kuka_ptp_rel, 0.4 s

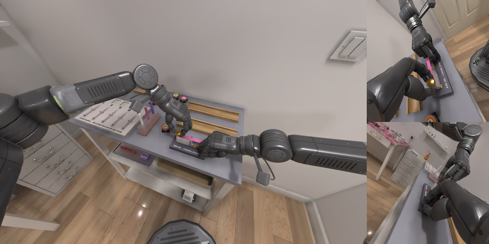R joints 109 77 -120 137 82 -14 -4, 368 -133 32, 20 37 -91, 44 80 42, 0, tips 14 42 121, 24 51 126, 6 51 126, -10 41 61, -21 40 56. L joints 103 21 -89 87 122 -67 -48, 448 -42 88, -1 0 -100, 34 94 0, 19, tips 15 -30 124, 24 -64 126, 6 -63 125, -10 -41 59, -21 -41 53. Torso joints 210. Base. Head -8 38. Camera 140 -13 448, 70 -11 -71, -14 -99 2

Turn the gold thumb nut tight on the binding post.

R: PTP_REL {A1 -0.06, A2 -0.02, A3 0.04, A4 0.09, A5 -0.50, A6 -0.03, A7 0.47}
R: GRIP(2.7)
R: SET_ring({ring_x 0.0, ring_y -0.1, ring_z 1.1})
L: PTP_REL {A1 -1.78, A2 -13.16, A3 2.86, A4 -19.37, A5 3.46, A6 -27.02, A7 -35.63}
L: GRIP(3.6)
L: SET_thumb({thumb_x -1.1, thumb_y 0.6, thumb_z -0.4})
